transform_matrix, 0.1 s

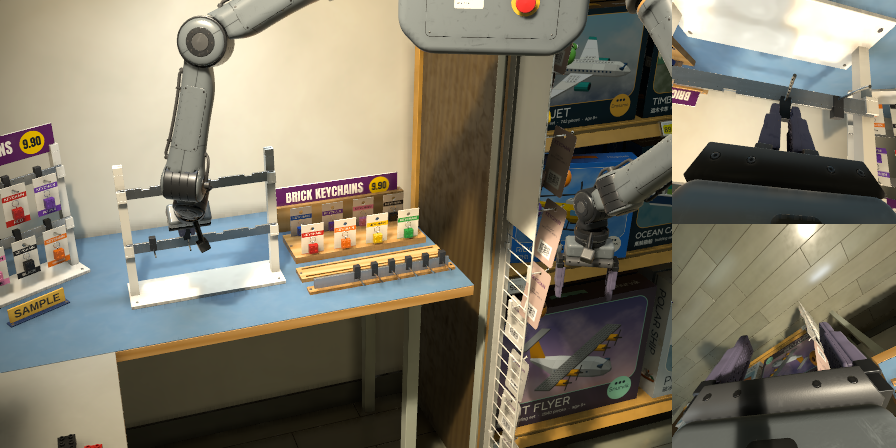R 50 -240 100, 0 0 -100, 0 100 0, 94. L 98 670 166, 64 34 -69, -47 88 0, 15. Base. Camera -1506 30 992, 89 16 -44, 17 -99 -1
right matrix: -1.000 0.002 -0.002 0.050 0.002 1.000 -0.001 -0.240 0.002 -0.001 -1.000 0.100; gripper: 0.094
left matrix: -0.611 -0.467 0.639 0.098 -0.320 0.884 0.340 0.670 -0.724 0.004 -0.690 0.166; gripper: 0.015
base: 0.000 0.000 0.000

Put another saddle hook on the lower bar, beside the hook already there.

left matrix: -0.629 -0.467 0.621 0.100 -0.328 0.884 0.332 0.671 -0.704 0.005 -0.710 0.165; gripper: 0.000
